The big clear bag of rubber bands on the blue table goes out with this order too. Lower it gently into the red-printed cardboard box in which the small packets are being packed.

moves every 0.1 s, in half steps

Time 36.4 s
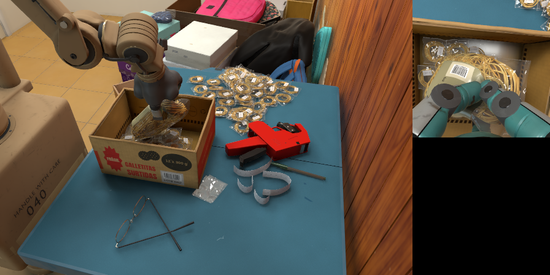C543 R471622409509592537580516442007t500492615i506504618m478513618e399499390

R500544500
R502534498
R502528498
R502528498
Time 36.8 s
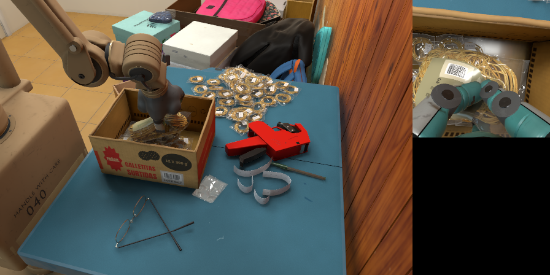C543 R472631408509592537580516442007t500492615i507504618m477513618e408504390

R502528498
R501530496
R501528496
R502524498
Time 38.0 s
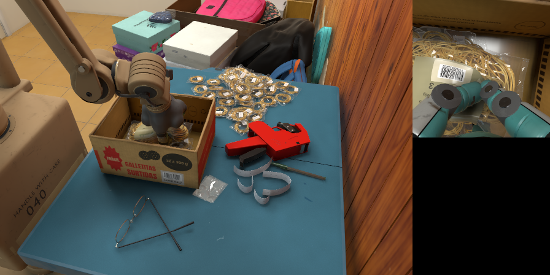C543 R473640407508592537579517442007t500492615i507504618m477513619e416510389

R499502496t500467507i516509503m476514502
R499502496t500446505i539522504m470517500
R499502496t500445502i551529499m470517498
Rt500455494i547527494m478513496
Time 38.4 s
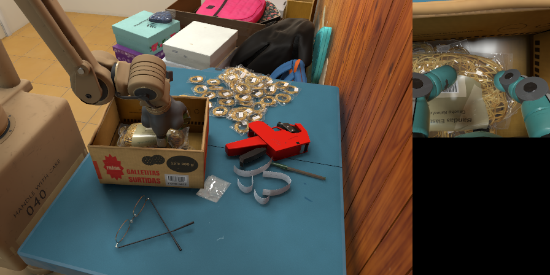C543 R473640406508593537579516441073t500451622i532519623m452528621e416510388

R500498498t500470491i526515495m487507497
R499496496t500481492i509505498m498501499
R499494494t500499500i500500501m503498501
R499492494t500510504
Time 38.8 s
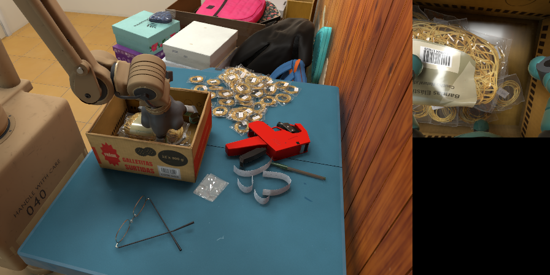C543 R473639406508593537579516441116t500425615i556532618m443533619e416509388

R499490496t500512505
R499488494
R499488496t500506502
R497486496t500502501
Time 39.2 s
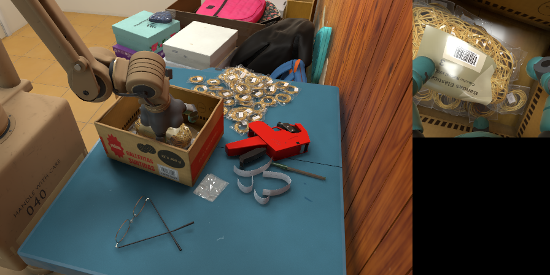C543 R473637405508593537580516442105t500437619i555532619m446531620e414508388

R498484498
R500482498
R500480498
R499476496
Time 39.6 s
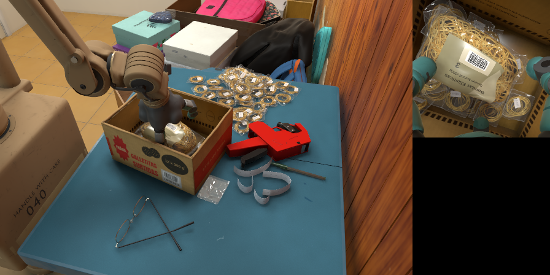C543 R472633404508593537580516442105t500437620i555531619m446531620e410506388

R497462496
R500446498
R498430498
R500418498
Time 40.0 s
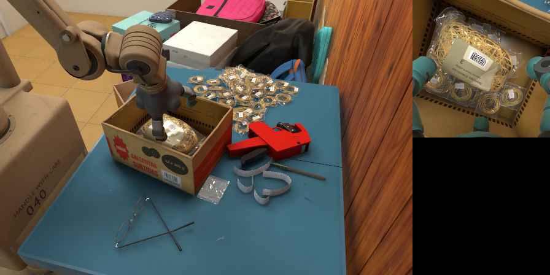C543 R472622403508593537580516442105t500437620i554531619m446531620e399500388

R497412496
R497414496
R500428498
R500448500
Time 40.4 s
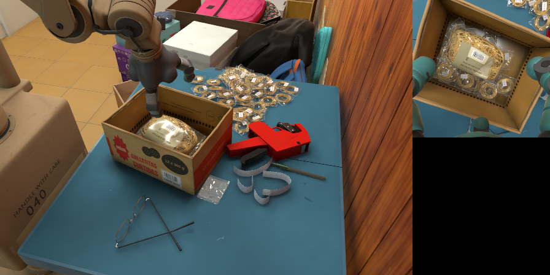C543 R472604403508593536579516441105t500437620i554531619m446531620e383494389

R500472500
hold
hold
hold
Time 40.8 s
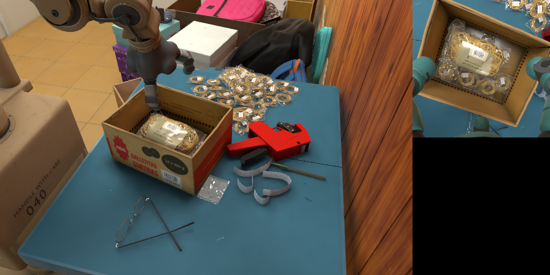C543 R472600403508593537579516441105t500437620i554531619m446531620e380493389

hold
hold
hold
hold
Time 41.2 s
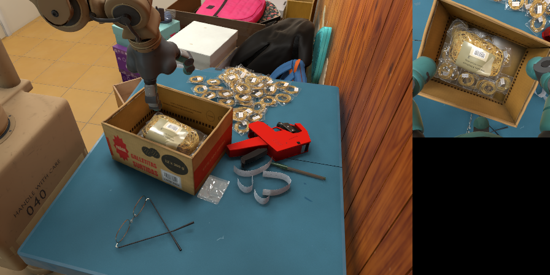C543 R472600403508593537579516441105t500437620i554531619m446531620e381493389

hold
hold
hold
hold
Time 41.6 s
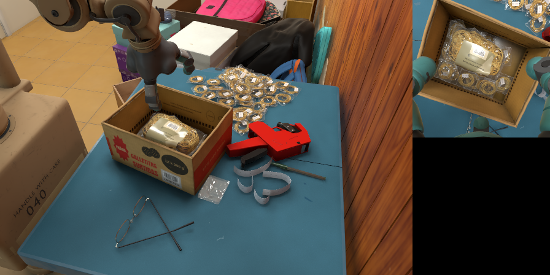C543 R472600403508593537579516441105t500437620i554531619m446531620e381493389

hold
hold
hold
hold
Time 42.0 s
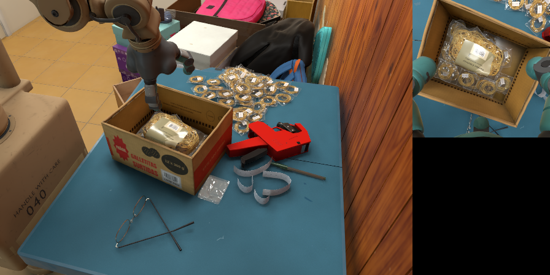C543 R472600403508593537579516441105t500437620i554531619m446531620e381493389

hold
hold
hold
hold
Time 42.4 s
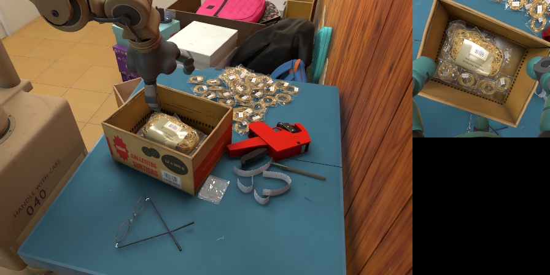C543 R472600403508593537579516441105t500437620i554531619m446531620e381493389

hold
hold
hold
hold
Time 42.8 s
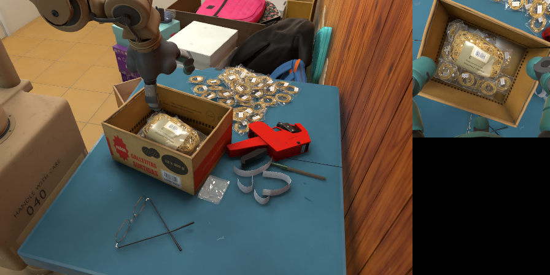C543 R472600403508593537579516441105t500437620i554531619m446531620e381493389

hold
hold
hold
hold
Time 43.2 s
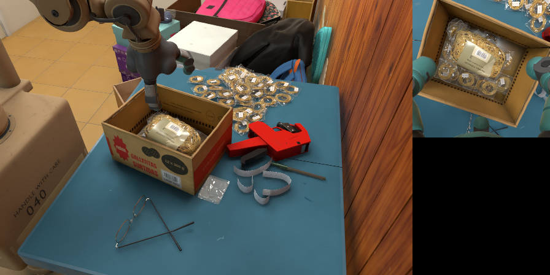C543 R472600403508593537579516441105t500437620i554531619m446531620e381493389

hold
hold
hold
hold
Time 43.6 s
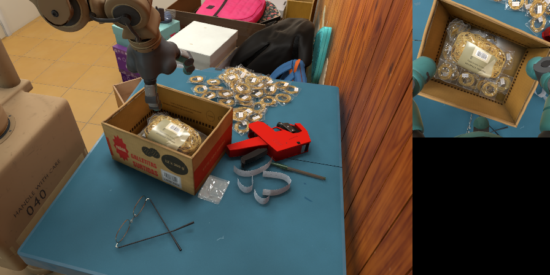C543 R472600403508593537579516441105t500437620i554531619m446531620e381493389

hold
hold
hold
hold
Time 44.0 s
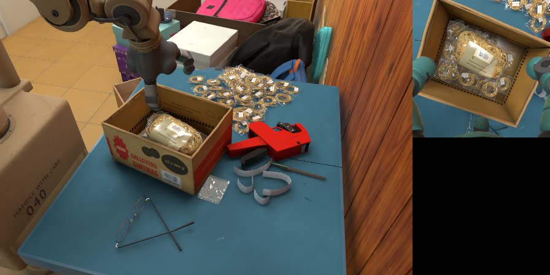C543 R472600403508593537579516441105t500437620i554531619m446531620e381493389

hold
hold
hold
hold
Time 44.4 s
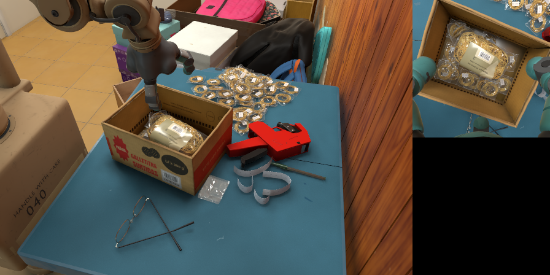C543 R472600403508593537579516441105t500437620i554531619m446531620e381493389

hold
hold
hold
hold
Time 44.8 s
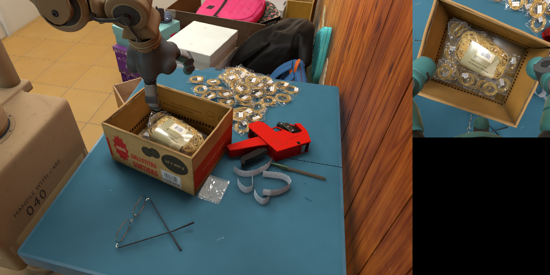C543 R472600403508593537579516441105t500437620i554531619m446531620e381493389

hold
hold
hold
hold
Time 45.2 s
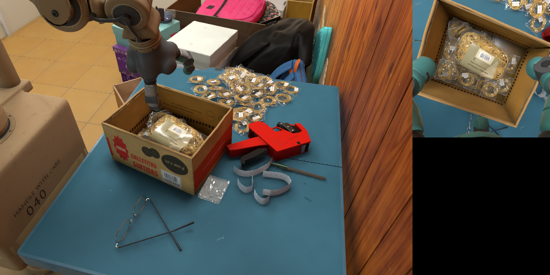C543 R472600403508593537579516441105t500437620i554531619m446531620e381493389

hold
hold
hold
hold
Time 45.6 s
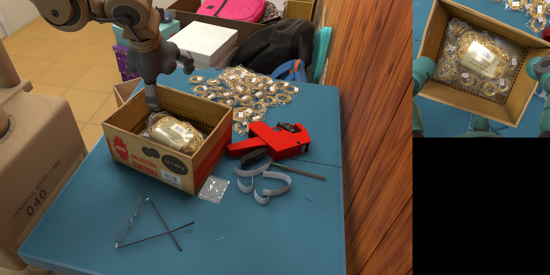C543 R472600403508593537579516441105t500437620i554531619m446531620e381493389

hold
hold
hold
hold
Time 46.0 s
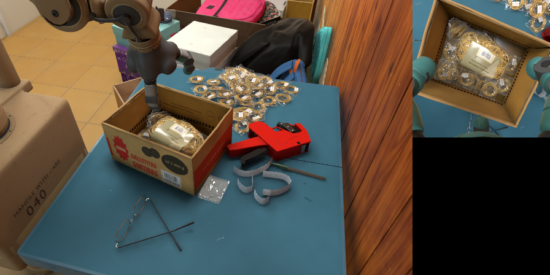C543 R472600403508593537579516441105t500437620i554531619m446531620e381493389

hold
hold
hold
hold
